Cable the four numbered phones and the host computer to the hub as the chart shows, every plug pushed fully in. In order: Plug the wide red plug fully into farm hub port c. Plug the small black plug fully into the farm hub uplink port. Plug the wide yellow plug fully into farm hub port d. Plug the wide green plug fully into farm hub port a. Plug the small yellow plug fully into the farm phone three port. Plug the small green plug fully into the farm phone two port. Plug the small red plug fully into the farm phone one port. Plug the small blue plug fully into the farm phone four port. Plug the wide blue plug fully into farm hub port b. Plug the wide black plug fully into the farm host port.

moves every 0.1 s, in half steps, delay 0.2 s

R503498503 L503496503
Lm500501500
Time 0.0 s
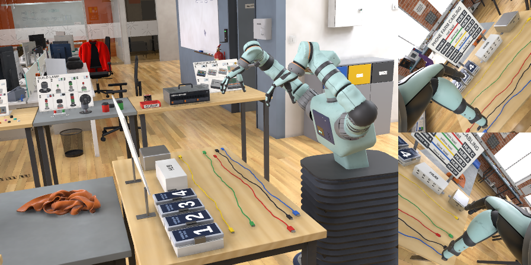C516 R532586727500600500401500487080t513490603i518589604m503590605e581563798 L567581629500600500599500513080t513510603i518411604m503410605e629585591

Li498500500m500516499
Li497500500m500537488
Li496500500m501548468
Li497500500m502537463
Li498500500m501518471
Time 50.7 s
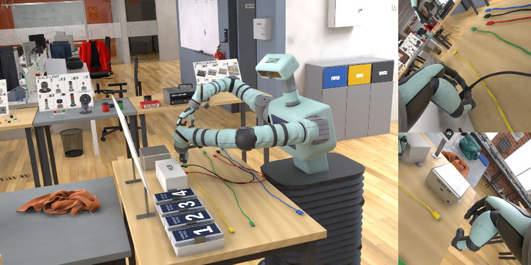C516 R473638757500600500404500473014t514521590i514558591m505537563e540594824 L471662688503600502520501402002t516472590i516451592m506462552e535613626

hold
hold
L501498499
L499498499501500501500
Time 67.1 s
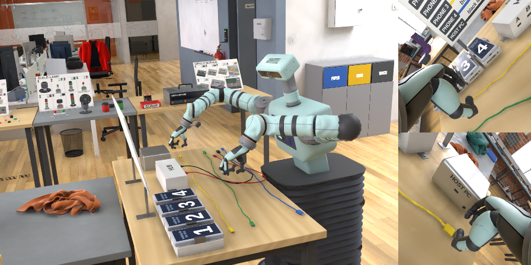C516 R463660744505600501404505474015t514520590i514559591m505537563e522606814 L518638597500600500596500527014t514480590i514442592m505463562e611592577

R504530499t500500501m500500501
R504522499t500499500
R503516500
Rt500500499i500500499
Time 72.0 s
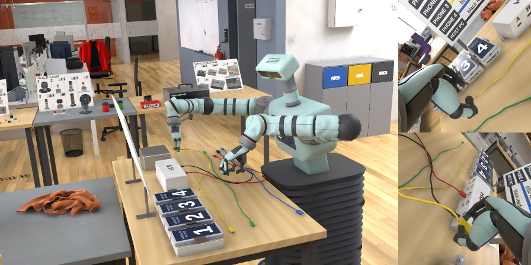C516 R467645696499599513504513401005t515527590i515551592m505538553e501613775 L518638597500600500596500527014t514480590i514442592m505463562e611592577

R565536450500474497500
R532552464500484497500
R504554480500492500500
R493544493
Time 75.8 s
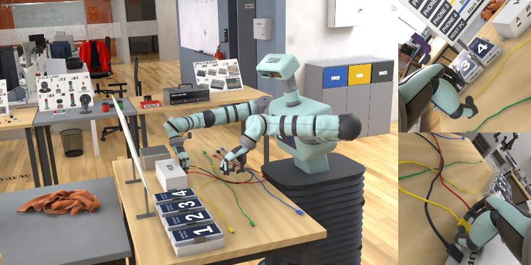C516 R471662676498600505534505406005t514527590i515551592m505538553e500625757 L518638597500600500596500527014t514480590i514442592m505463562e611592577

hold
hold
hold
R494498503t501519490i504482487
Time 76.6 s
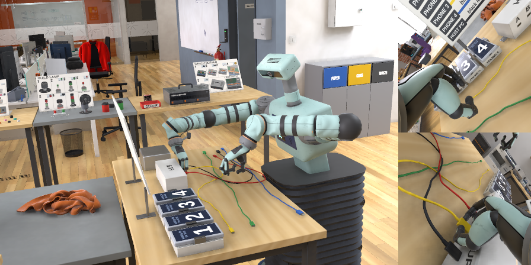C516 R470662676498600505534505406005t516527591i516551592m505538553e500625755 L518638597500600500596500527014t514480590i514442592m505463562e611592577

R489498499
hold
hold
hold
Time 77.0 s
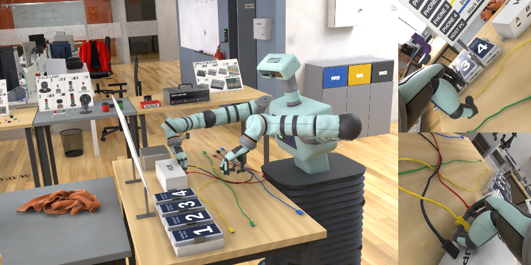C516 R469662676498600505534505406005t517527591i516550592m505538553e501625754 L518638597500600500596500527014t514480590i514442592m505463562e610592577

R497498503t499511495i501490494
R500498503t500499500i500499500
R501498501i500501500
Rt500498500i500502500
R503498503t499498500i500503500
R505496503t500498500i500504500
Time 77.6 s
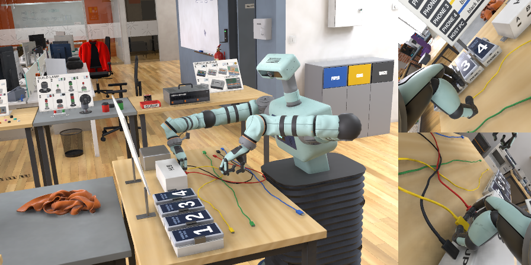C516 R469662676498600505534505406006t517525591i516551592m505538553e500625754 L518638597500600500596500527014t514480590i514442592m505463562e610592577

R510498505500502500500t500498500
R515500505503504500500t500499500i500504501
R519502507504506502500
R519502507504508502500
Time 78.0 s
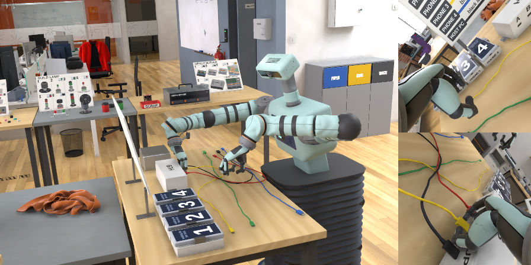C516 R470662676498600505533505406009t517523591i516552591m505538553e500625755 L518638597500600500596500527014t514480590i514442592m505463562e611592577

R518502505503508500500t500501500i500503501
R512500505m500500501
R507498505t499501500i499500500m500499505
Rt498501499m500498506
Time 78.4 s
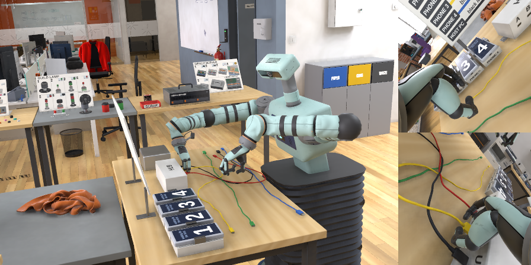C516 R473663677498600508528508404011t517523591i516556592m505538553e500625759 L518638597500600500596500527014t514480590i514442592m505463562e611592577

Rm500499506
Rt499503499i500497499m500500506
Rt499504500i500494500
Rt500504500
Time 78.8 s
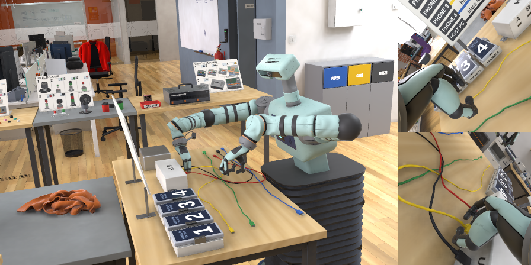C516 R474663677498600508527508404009t515524591i515556592m505536558e500625760 L518638597500600500596500527014t514480590i514442592m505463562e611592577

Ri501495500
Ri501494500
Rt500501500i501494500
Rt500502500i501495500
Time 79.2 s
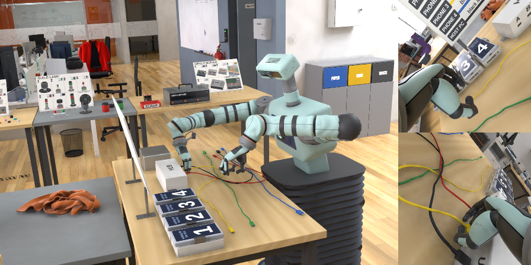C516 R474663677498600508527508404003t515528590i515550592m505537562e500625760 L518638597500600500596500527014t514480590i514442592m505463562e611592577

Rt500503500i500496499
Rt500504500i500497499
Rt500501499i500498499
Rt500504498i501495497m500500499
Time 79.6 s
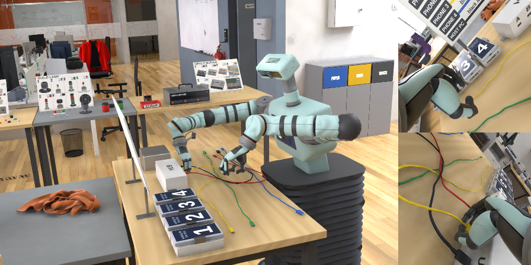C516 R474663677498600508527508404000t515529591i516545592m505537563e500625760 L518638597500600500596500527014t514480590i514442592m505463562e611592577

Rt501507496i502492495m500500497
Rt501508496i502491495
Rm500500497
Rm500500497
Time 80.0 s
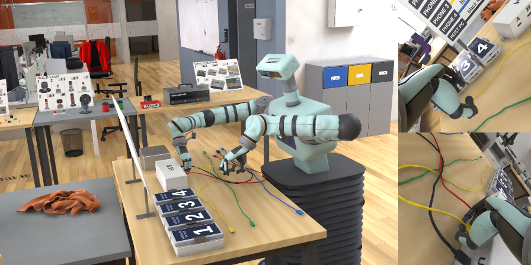C516 R474663677498600508527508404000t515530590i516544592m505537561e500625760 L518638597500600500596500527014t514480590i514442592m505463562e611592577

R503496500
Rm500500497
hold
Rm500500497
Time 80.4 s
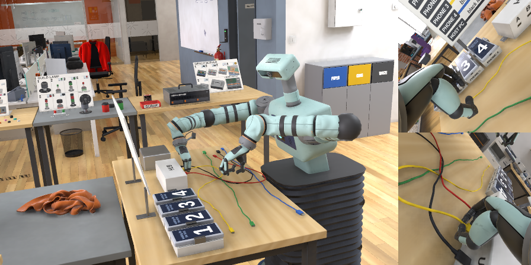C516 R474663677498600508527508404000t515530590i516543592m506537558e500625759 L518638597500600500596500527014t514480590i514442592m505463562e611592577

R499496501
R496496501t501508496m500500498
R496496501m500501498
R493498501
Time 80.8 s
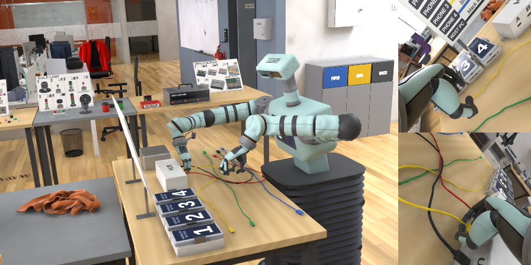C516 R474663677498600508527508404000t515530590i516543592m506537555e500625759 L518638597500600500596500527014t514480590i514442592m505463562e611592577

R490498501
R489498502501502501500
R487498501
R486500502
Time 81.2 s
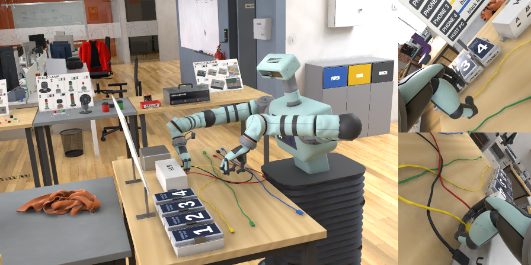C516 R473663677498600508527508404000t516530590i516542592m506538553e500625758 L518638597500600500596500527014t514480590i514442592m505463562e611592577

R484500501
R487498501
hold
hold
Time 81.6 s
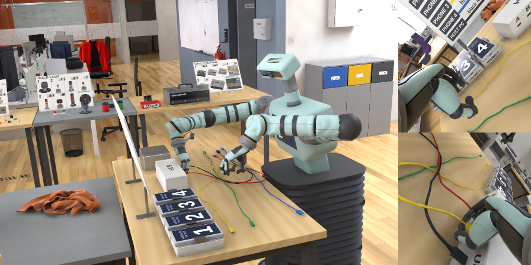C516 R472663676497600508527509404000t517530590i516543592m506538553e500625757 L518638597500600500596500527014t514480590i514442592m505463562e610592577

hold
R497498503t499507497i501494496
R503496503t498503499i500500498m500500503
R503496503500500497500t498498500i499507499m500499505
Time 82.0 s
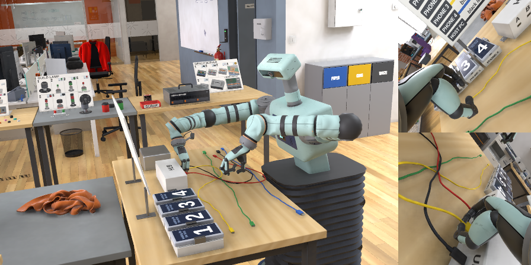C516 R472663676497600508527509404000t517530590i516543592m506538553e500625757 L518638597500600500596500527014t514480590i514442592m505463562e610592577

R503496503t498497501i499509500m500499508
Rt498496501i499509501
R505494503t498496501i499507501
R505490503i499506501m500500502
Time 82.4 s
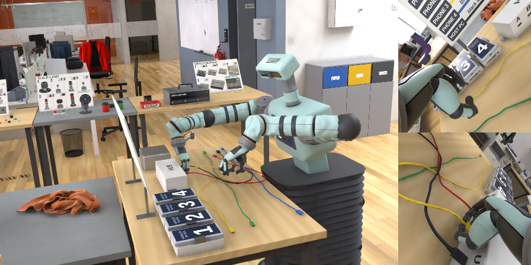C516 R472663676498600508527509404001t516529590i515549591m506537559e500624758 L518638597500600500596500527014t514480590i514442592m505463562e610592577

R503484503t500499500
R508472503t500501500
R514466506i500499500
R511476506i500497500
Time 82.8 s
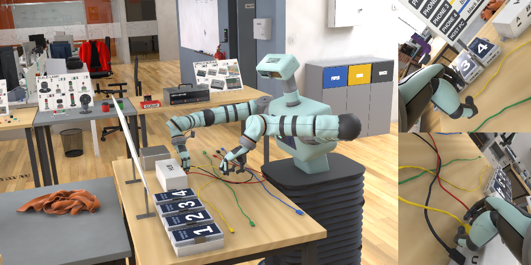C516 R473661677498600508527509404007t514526591i514555592m506537562e500624758 L518638597500600500596500527014t514480590i514442592m505463562e611592577

hold
R503496503
hold
R503494503
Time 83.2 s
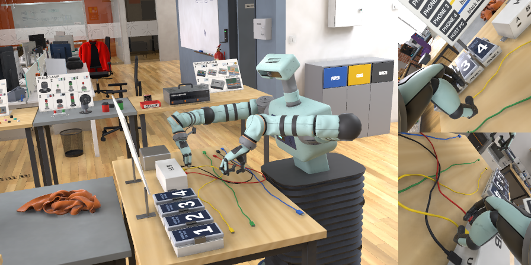C516 R475657677498600508527509404005t514527591i515553592m506537562e500621759 L518638597500600500596500527014t514480590i514442592m505463562e611592577

R507480505
R517464507
R535454515500502500500e499470523
R547450528500504500500t500496500i500504500
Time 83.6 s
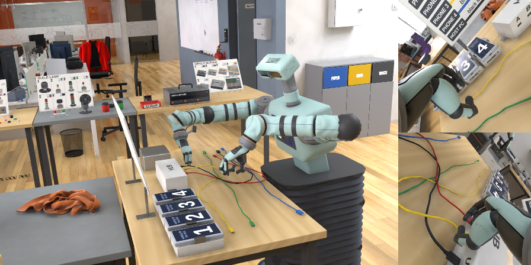C516 R476654677498600508527509404005t514527591i515553592m506537562e500620760 L518638597500600500596500527014t514480590i514442592m505463562e611592577

R535460557499516501500t500492501i499507500
R517474584497528500500
R503486596499534499500t500495500
R494492599499536499500
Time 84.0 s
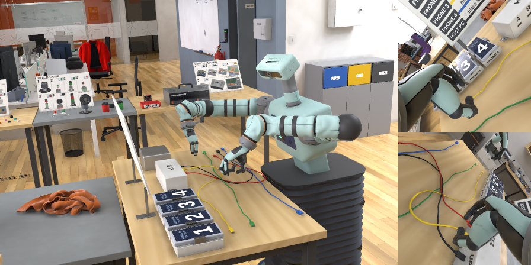C516 R483646686497600508518508402011t514522591i514557592m506537562e500614770 L518638597500600500596500527014t514480590i514442592m505463562e611592577

R492496596499536499500t500500499
R492496596500536500500
R492496596500536500500
R492496596497536500500
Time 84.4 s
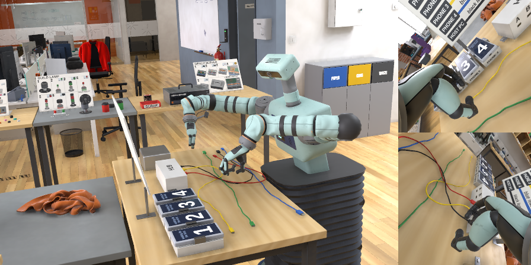C516 R482645707499600507491506401016t514519591i514559592m506537562e507611792 L518638597500600500596500527014t514480590i514442592m505463562e611592577

R492496596497536500500
R492496596500534500500
R492496596500534500500
R490496594500536500500
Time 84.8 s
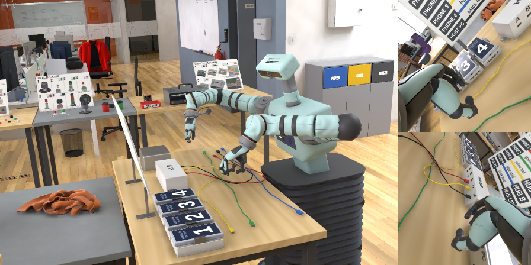C516 R479644728500600505464504407015t514520590i514559592m506537562e519607811 L518638597500600500596500527014t514480590i514442592m505463562e611592577

R492496593500536500500
R493496595500536500500
R493496595499534501500
R492496593499534501500
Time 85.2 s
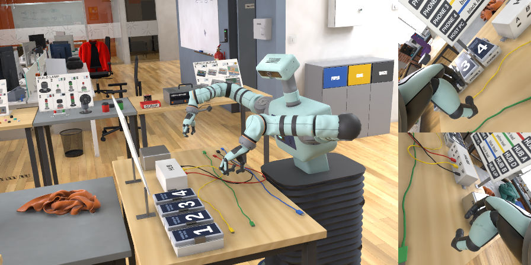C516 R477644749501600504440504420015t514520590i514559592m506537562e534601822 L518638598500600500596500527014t514480590i514442592m505463562e611592577

R492496593500536500500
R492496593500536500500
R493494595500536503500
R493494595500536503500
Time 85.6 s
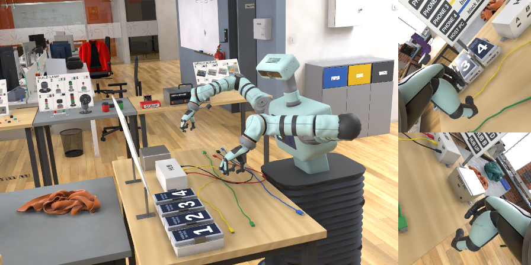C516 R475644769501600502421502439015t514520590i514559592m506537562e549593828 L518638598500600500596500527014t514480590i514442592m505463562e611592577

R493494595499536501500e535484503
R492496593500534500500
R492496590500534500500
R494496583499532501500
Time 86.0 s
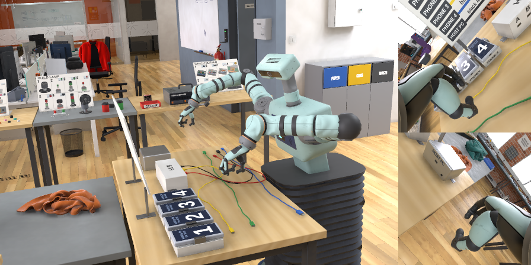C516 R473643790500600500407501462015t514520590i514559592m506537562e559587829 L518638598500600500596500527014t514480590i514442592m505463562e611592577

R496496565501526501500
R497496545501518501500
R500496524
R502496509
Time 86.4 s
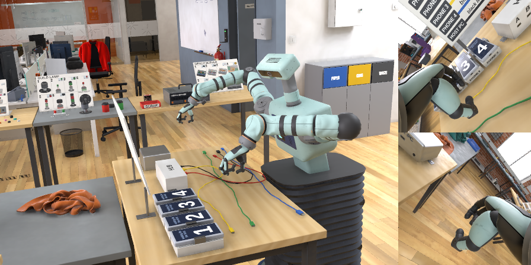C516 R471643806500600500401500483015t514520590i514559592m506537562e564584829 L518638598500600500596500527014t514480590i514442592m505463562e610592577

R501498501500502500500
hold
hold
hold
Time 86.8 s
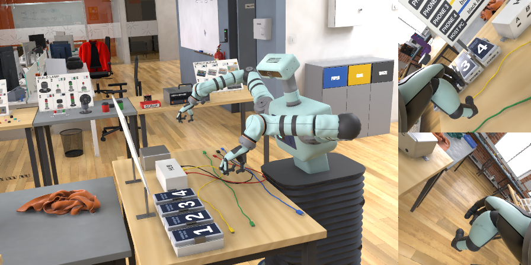C516 R471643809500600499401500486015t514520590i514559592m506537562e564584829 L518638598500600500596500527014t514480590i514442592m505463562e610592577

hold
R503496497
R504496496
hold
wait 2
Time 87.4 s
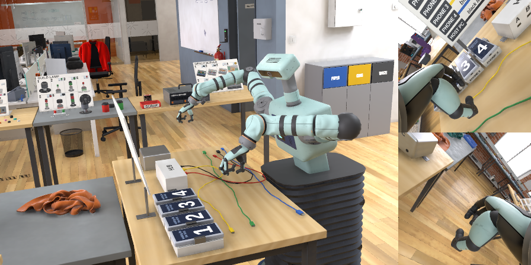C516 R471643808500600500401500486015t514520590i514559592m506537562e564584829 L518638598500600500596500527014t514480590i514442592m505463562e610592577

B500503500
B498513500
B496526500
B494539500
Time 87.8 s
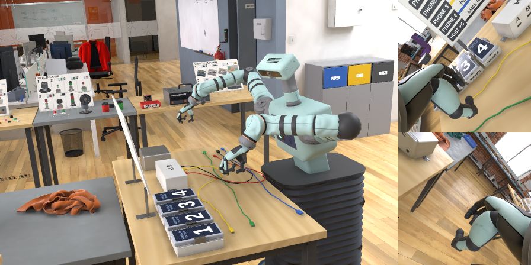C516 R471643808500600499401500486015t514520590i514559592m506537562e565584828 L518637597500600499596500527014t514480590i514442592m505463562e611592576

B493549500
B492556500
B492559500
B492559500
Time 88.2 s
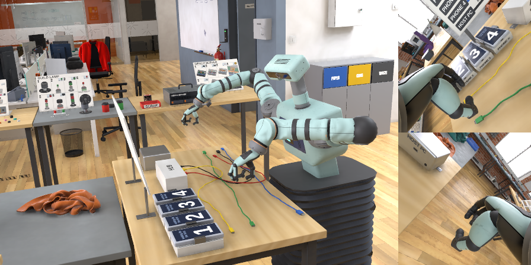C516 R479642790500600500401500486015t514520590i514559592m506537562e571584813 L526638579500600500596500527014t514480590i514442592m505463562e618592562

B492556500
B493549500
B494539501
B496527501
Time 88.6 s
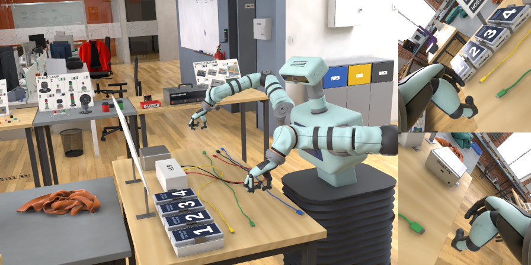C516 R490643766500600500401500486015t514520590i514559592m506537562e582584790 L536638556500600500596500527014t514480590i514442592m505463562e628592538

B498514500
hold
hold
R501498504
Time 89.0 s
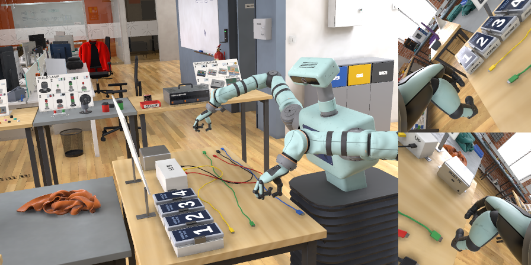C516 R494642757500600500401500486015t514520590i514559592m506537562e586584778 L541638546500600500596500527014t514480590i514442592m505463562e633592526

hold
hold
hold
hold
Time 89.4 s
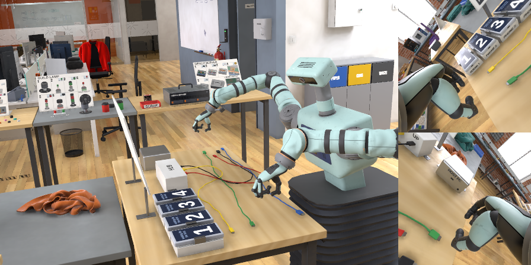C516 R493643758500600499401500486015t514520590i514559592m506537562e587584778 L540638547500600500596500527014t514480590i514442592m505463562e633592526

hold
R501516501
R501536501
R500552503
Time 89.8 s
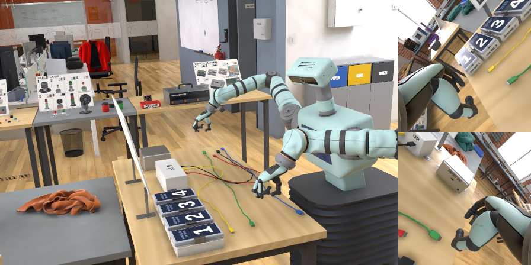C516 R493643758500600499401500486015t514520590i514559592m506537562e587584778 L540638547500600500596500527014t514480590i514442592m505463562e633592526

R500560503
R501552501
R503536503
R503518500
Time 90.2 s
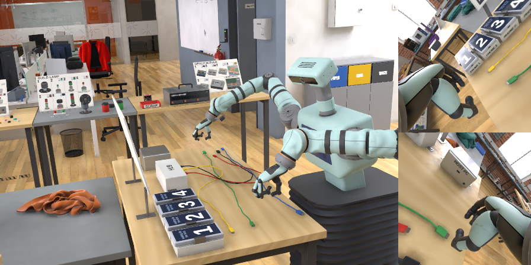C516 R493656758500600499401500486015t514520590i514559592m506537562e583586779 L540638547500600500596500527014t514480590i514442592m505463562e633592526

hold
R503496500
hold
R501498499i500499500
R505512493500498500500t500503499i501497499
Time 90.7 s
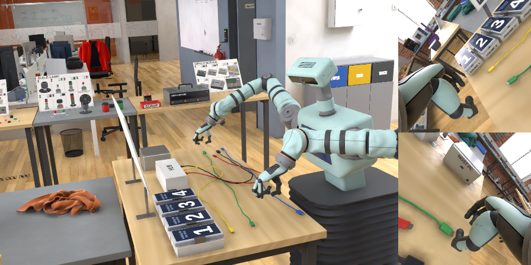C516 R493659758500600499401500486015t514520590i514559592m506537562e582587779 L540638547500600500596500527014t514480590i514442592m505463562e633592526

R508524488501496501500t500501500i500499500
R508530488503496500500t500503499i500497499
R506532489t500500501i499500500
R506528492500498500500i500501500
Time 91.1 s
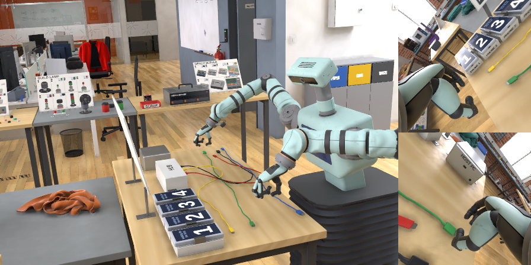C516 R493662757500600500401500484013t514521590i514558591m506537562e581587779 L540638547500600500596500527014t514480590i514442592m505463562e633592526

R504524496i500501500
R503516500t500499500
R503510500
R503504500
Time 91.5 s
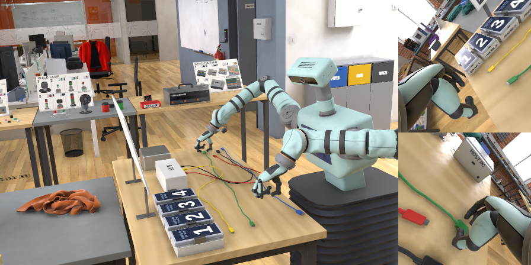C516 R494670755500600501401500483013t514521591i514558591m506537562e579589779 L540638547500600500596500527014t514480590i514442592m505463562e633592526

hold
hold
Ri500500501
R501500501
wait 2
Rt500505500i500496501
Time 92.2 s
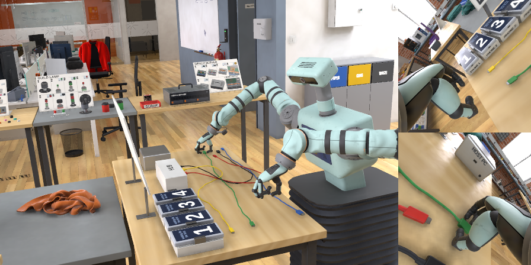C516 R494671755500600500401500483013t514521590i514557591m506537562e578590779 L541638547500600500596500527014t514480590i514442592m505463562e633592526

hold
Ri500495501
Ri501495500
Ri501495500
Rt500502500i500498500
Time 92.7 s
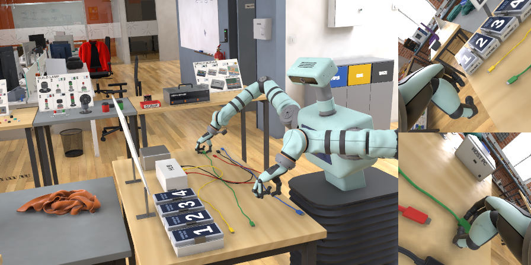C516 R494671755500600500401500483007t514525591i515554591m506537562e578590779 L540638547500600500596500527014t514480590i514442592m505463562e633592526

Rt500501499i500498499
Rt501505497i501494497m500500498
R503500500t502508495i502491495m500500497
Rt501508496
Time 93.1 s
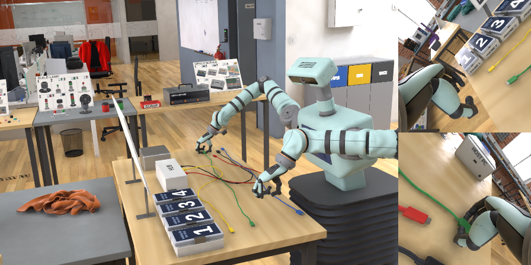C516 R494671755500600500401500483005t514526590i515551591m506537562e578590779 L541638547500600500596500527014t514480590i514442592m505463562e633592526

Rt501510496i502490496m500500497
R503500500m500500497
hold
Rm500500497
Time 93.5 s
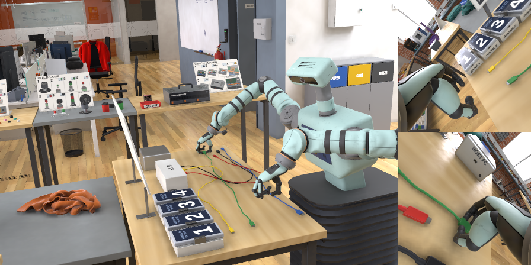C516 R494671755500600500401500483005t515526590i516551590m506537559e578590779 L540638547500600500596500527014t514480590i514442592m505463562e633592526

hold
hold
R503486500t501514493i501487493m500500498
R501470499500498500500t502515492i502486492
R495454491500492500500t502517492i502484491m500501498
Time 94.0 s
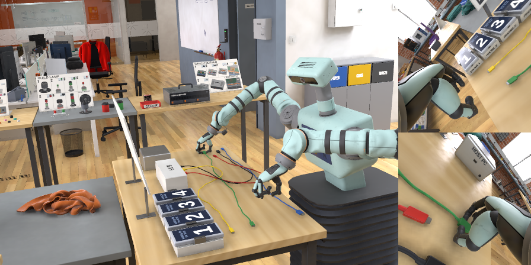C516 R494671755500600500401500483005t515526590i517550591m506537555e578590779 L541638547500600500596500527014t514480590i514442592m505463562e633592526

R488442484500484500500
R480442475500476500500
R472444466500470500500
R468448461500466500500
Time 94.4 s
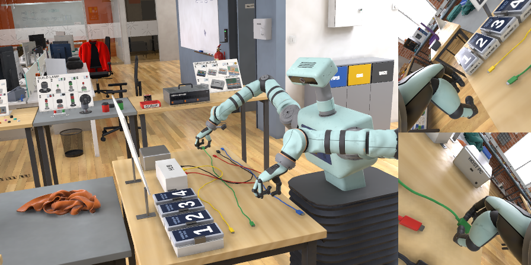C516 R493663754500600501403500477005t515526591i515550592m506537553e580588779 L541638547500600500596500527014t514480590i514442592m505463562e633592526

R467450457500462500500
R470454454499462501500
R476458452499464501500
R486468445500464500500
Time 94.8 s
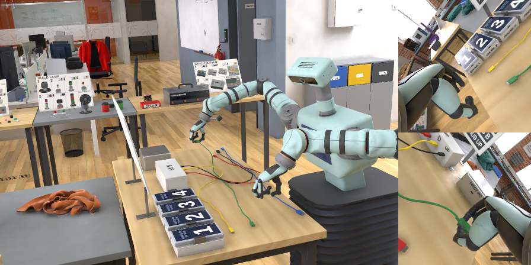C516 R486652745500600501412501453005t515526591i515550592m506538553e574592779 L540638547500600500596500527014t514480590i514442592m505463562e633592526

R493478442500462500500
R501484435500462500500
R508492431500464500500
R511496428499464501500
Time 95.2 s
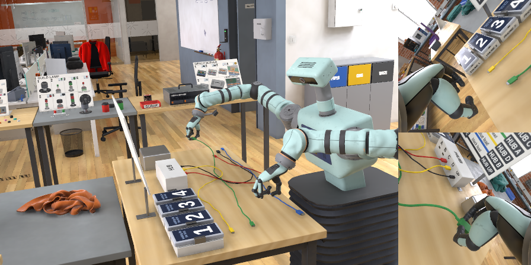C516 R482645733500600500429500430005t515526591i515550592m506538553e565597776 L540638547500600500596500527014t514480590i514442592m505463562e633592526

R513498427499462501500
R513496427500462500500
R513496427499464499500i504484489e452520470
R511498426499464499500e452516468
